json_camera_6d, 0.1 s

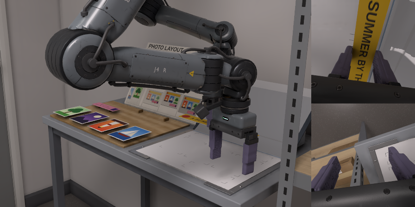R 176 133 917, 0 96 27, -57 -22 79, 94. L 197 62 1272, -1 96 27, 73 -18 66, 41. Base. Camera 478, 0 -96 -27
{"right": {"position": [0.176, 0.133, 0.917], "rotation": [-0.819, 0.151, -0.553, -0.573, -0.222, 0.789], "gripper": 0.094}, "left": {"position": [0.197, 0.062, 1.272], "rotation": [-0.686, -0.199, 0.700, 0.727, -0.180, 0.662], "gripper": 0.041}, "base": [0.000, 0.000, 0.000]}

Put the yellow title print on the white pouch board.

{"right": {"position": [0.176, 0.133, 0.918], "rotation": [-0.819, 0.152, -0.553, -0.573, -0.223, 0.788], "gripper": 0.094}, "left": {"position": [0.202, 0.064, 1.265], "rotation": [-0.686, -0.197, 0.700, 0.728, -0.181, 0.662], "gripper": 0.038}, "base": [0.000, 0.000, 0.000]}
